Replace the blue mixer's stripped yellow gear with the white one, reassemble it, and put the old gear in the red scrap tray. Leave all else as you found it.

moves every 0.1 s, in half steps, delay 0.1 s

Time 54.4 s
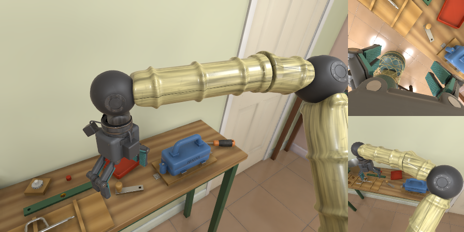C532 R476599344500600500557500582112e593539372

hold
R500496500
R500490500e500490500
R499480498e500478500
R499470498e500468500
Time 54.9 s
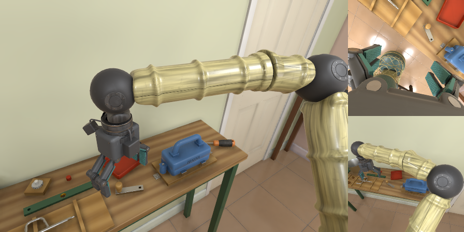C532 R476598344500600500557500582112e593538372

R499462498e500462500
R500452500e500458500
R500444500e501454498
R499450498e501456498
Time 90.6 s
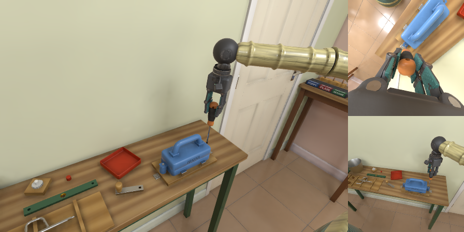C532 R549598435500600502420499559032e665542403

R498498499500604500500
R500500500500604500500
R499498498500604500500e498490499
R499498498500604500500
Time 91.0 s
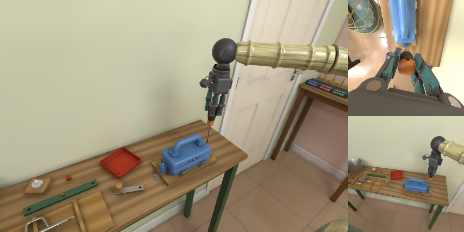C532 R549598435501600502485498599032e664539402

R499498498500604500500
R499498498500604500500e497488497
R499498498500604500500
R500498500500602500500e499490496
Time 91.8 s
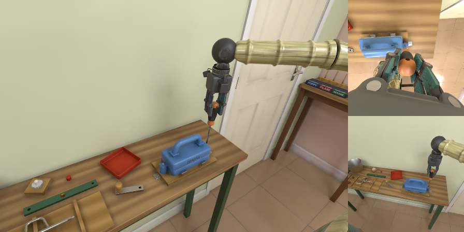C532 R549598434501600500599499516032e663533401

R499498498500590500500
R499498498500570500500
R499496498500542500500
hold
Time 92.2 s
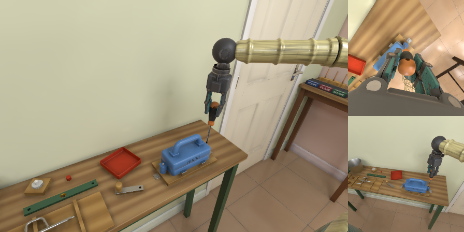C532 R549598434500600499588499452032e663530400

hold
R498504499
R498508499e499508504
R498510499e501508504
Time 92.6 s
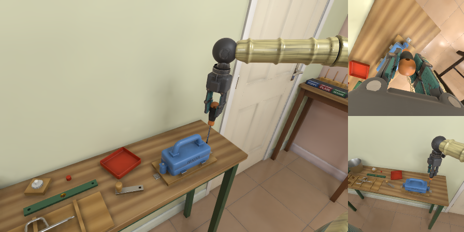C532 R549599434500600499584499447032e663530400

R498508501500496500500e501508504
R500508500501474502500
R500508500501446502500
R500508500501420502500
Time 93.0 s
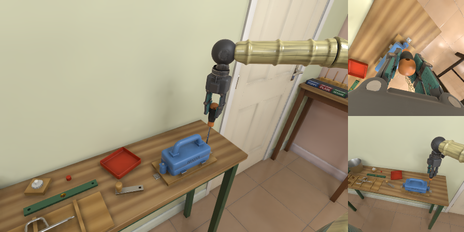C532 R549600434501600499588499453032e663531400

R500508500500404500500e504522507
R500508500500396500500e504524507
R500508500501396502500e506520505
R500508500501396502500e504518505
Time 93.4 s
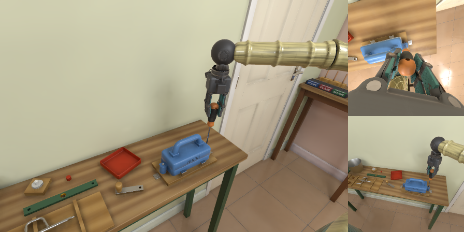C532 R549600434502600500598498518032e663534401

R500508500500394500500e504518505
R498508501500394500500e504518505
R500508500500394500500e505516503
R500508500500394500500e505516503
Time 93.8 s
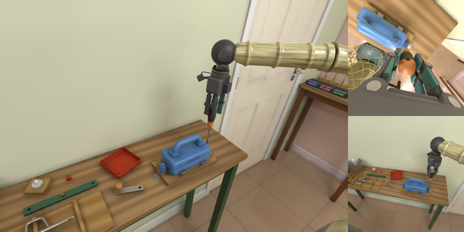C532 R548600434502600501557498582032e663537402

R501508502500396500500e505516503
R501508502500396500500e505516503
R501508502500396500500e505516503
R500508500500394500500e505516503
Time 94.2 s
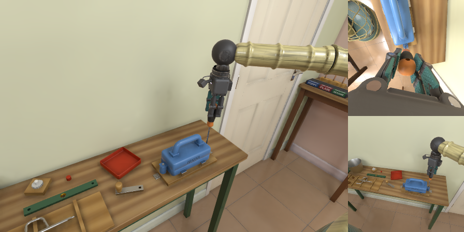C532 R548600434501600501483499598032e664540403

R500508500500394500500e505516503
R500508500500396500500e505514503
R500508500502394499500e505514503
R500508500502394499500e505516503
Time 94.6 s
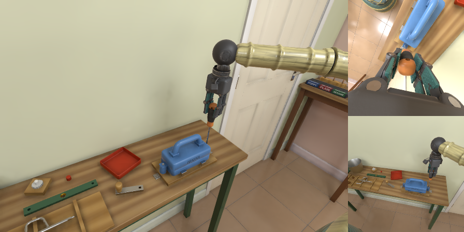C532 R548600434499600501419499558032e665542403

R500506500500394500500
R500506500500396500500
R500508500500396500500
R500506500500394500500e503516503
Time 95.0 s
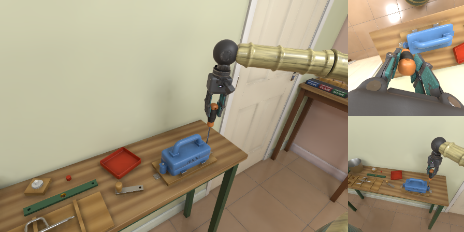C532 R548600434499600501401499484032e665544404

R500506500500398500500
R500506500500412500500
R500506500501430502500
R500506500501458502500
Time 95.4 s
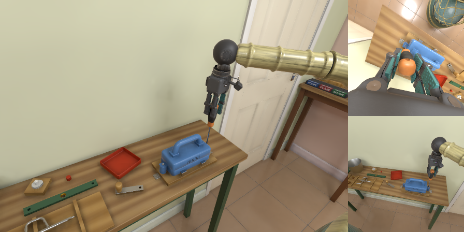C532 R548599434499600500437499422032e665546404

hold
hold
hold
R498498501
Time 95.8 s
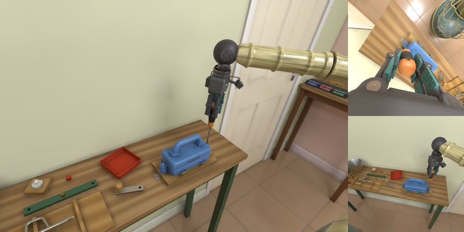C532 R549599434498600499452499412032e666546404

R500490500502504499500
R500488500502526499500
R499492498502554499500e502500499
R497496497500578500500
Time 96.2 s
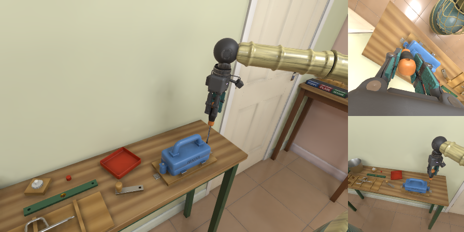C532 R549598434499600500441499420032e666545404

R498500499500594500500
R498498501500602500500
R499498498500604500500e499494498
R499498498500604500500
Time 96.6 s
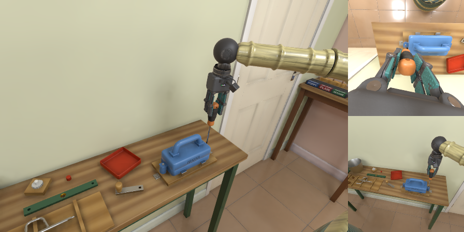C532 R548598434499600501403499478032e665544403

R500500500500604500500
R500498500500604500500e498490499
R499498498500604500500
R499500498500602500500
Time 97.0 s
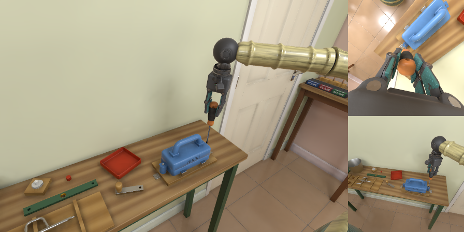C532 R549598434499600502415499553032e665542403

R499498498500604500500e495486497
R499498498500604500500
R500498500500602500500e496490499
R498498501500602500500
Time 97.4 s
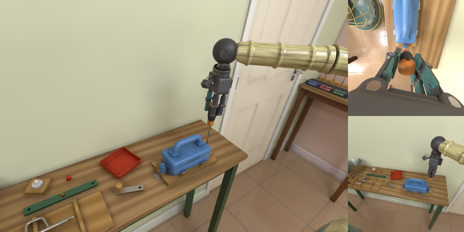C532 R549598434500600502477498597032e665539402

R499498498500604500500e495488497
R499498498500604500500
R499498498500604500500e495488497
R499498498500604500500
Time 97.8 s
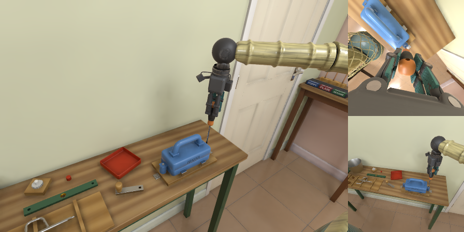C532 R549598434501600501552499585032e664536402

R498498499500604500500e497488497
R499498498500604500500
R499498498500604500500e497486497
R499498498500604500500
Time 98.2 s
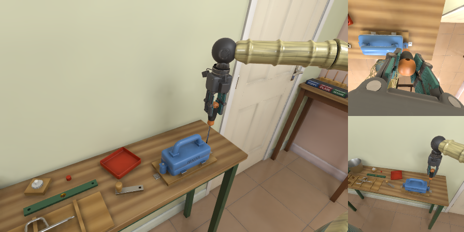C532 R549598434501600500597499524032e663533401

R499498498498602501500e498486494
R499500498498588501500
R500498500500568500500
R499498498500538500500e499496498
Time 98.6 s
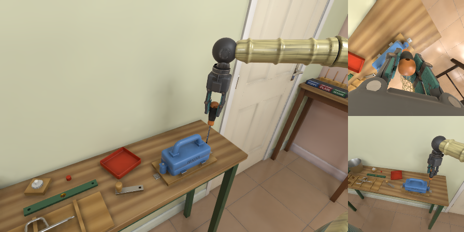C532 R549598434500600498590499456032e663530400

hold
R498498499500502500500
hold
hold
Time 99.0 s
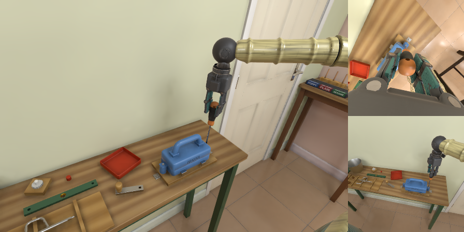C532 R549598434500600498584499446032e663530399

R499504498
R499508498
R499510498
R498510501500496500500
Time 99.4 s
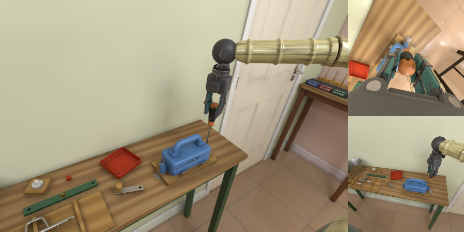C532 R549599434500600498584499446032e663530400

R500508500500474500500
R500508500501446502500e504516505
R500508500501420502500e504522507
R500508500501404502500e504518505
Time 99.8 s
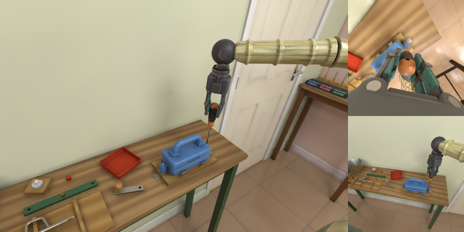C532 R549599434501600499596499471032e662531400

R500508500501396502500e504520505
R500508500500394500500e504522507
R500508500500394500500e504522507
R500508500500396500500e506518505
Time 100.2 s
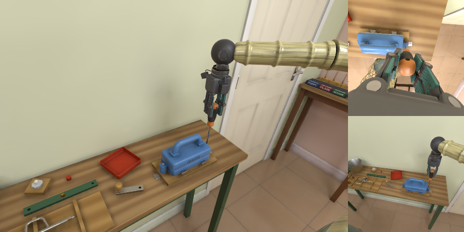C532 R548599434502600500589498546032e663534401

R500508500501396502500e505516503
R500508500500394500500e505514503
R500508500500394500500e506518505
R501508502500396500500e506520505
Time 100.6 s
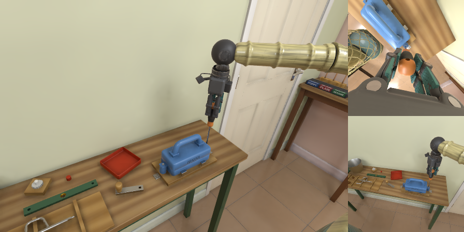C532 R548599434501600501531498595032e663537402

R501508502500396500500e505518503
R501508502500396500500e505516503
R500508500500394500500e507516502
R500508500500394500500e505514503
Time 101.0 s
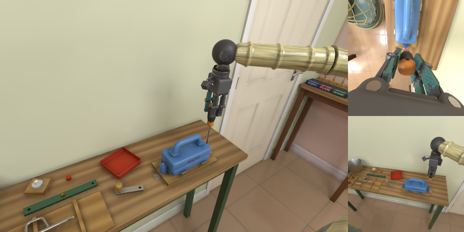C532 R548599434500600501455499589032e664540403

R500508500500396500500e505516503
R500508500500396500500
R500508500500394500500
R500508500500396500500
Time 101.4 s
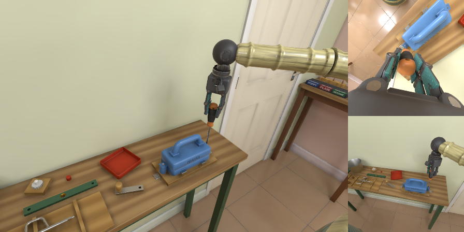C532 R548599434499600501405499532032e665542403

R500508500500396500500e505518503
R500508500500394500500e505518503
R500508500501394502500e505518503
R500508500501398502500
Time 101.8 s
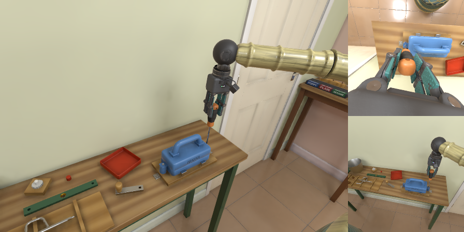C532 R548599434499600501410499456032e665545404

R500508500500412500500
R500508500500430500500
R500508500500460500500
R500508500500486500500
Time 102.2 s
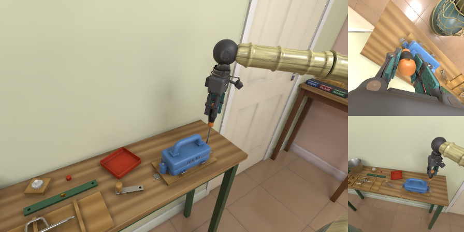C532 R548599434499600500450499413032e665546404

hold
hold
R501498502
R501490502500504500500
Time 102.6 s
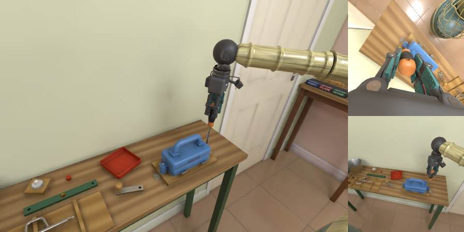C532 R548599434499600500452499412032e665546404

R500488500500526500500
R499492498502554499500e502500499
R499498498502578499500
R500500500500594500500
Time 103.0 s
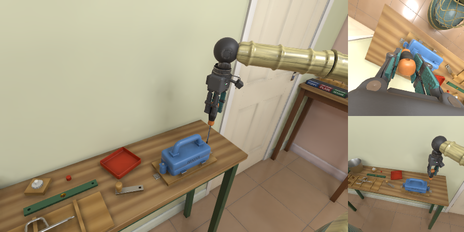C532 R549598434499600500430499429032e666545404

R498498501500602500500
R499498498500604500500e499494498
R499498498500604500500
R499500498500604500500
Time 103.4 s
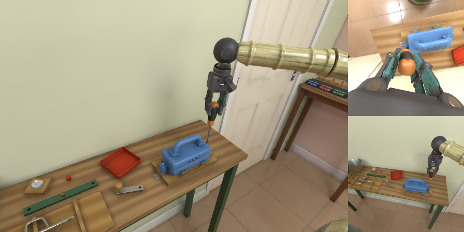C532 R549598434499600501400499497032e665543403

R499498498500602500500e498490499
R499498498500602500500
R499498498500604500500
R498498501500604500500e496490499
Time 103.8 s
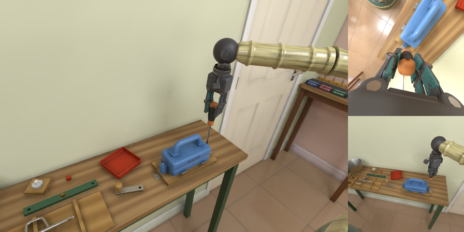C532 R549598434500600502427499568032e665541403

R498498499500604500500
R499500498500604500500
R499498498500602500500e495486497
R499498498499602498500
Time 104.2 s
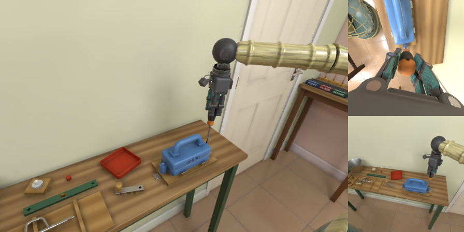C532 R549598434501600501496499600032e664538402

R500498500500604500500e495488497
R500498500500604500500
R499498498500604500500e497488497
R498496499500604500500
